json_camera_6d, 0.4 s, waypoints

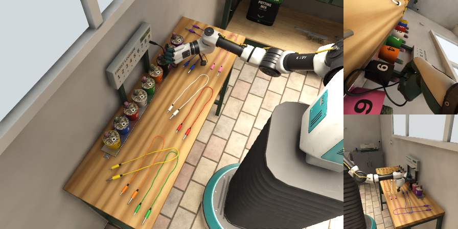R -45 -285 1283, -89 -21 41, -42 71 -56, 0, tips 15 41 102, 19 52 109, 7 45 63, -10 42 56, -22 41 51. Base. Camera 1064, -1 -51 -86
{"arm": {"position": [-0.045, -0.285, 1.283], "rotation": [0.176, 0.672, 0.719, -0.424, 0.711, -0.561], "gripper": 0.000, "thumb": [0.015, 0.041, 0.102], "index": [0.019, 0.052, 0.109], "middle": [0.007, 0.045, 0.063], "ring": [-0.010, 0.042, 0.056], "little": [-0.022, 0.041, 0.051]}, "base": [0.000, 0.000, 0.000]}

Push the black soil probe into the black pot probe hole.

{"arm": {"position": [-0.041, -0.277, 1.290], "rotation": [0.195, 0.670, 0.716, -0.427, 0.716, -0.553], "gripper": 0.000, "thumb": [0.020, 0.059, 0.091], "index": [0.025, 0.029, 0.089], "middle": [0.007, 0.045, 0.063], "ring": [-0.010, 0.042, 0.056], "little": [-0.022, 0.041, 0.051]}, "base": [0.000, 0.000, 0.000]}
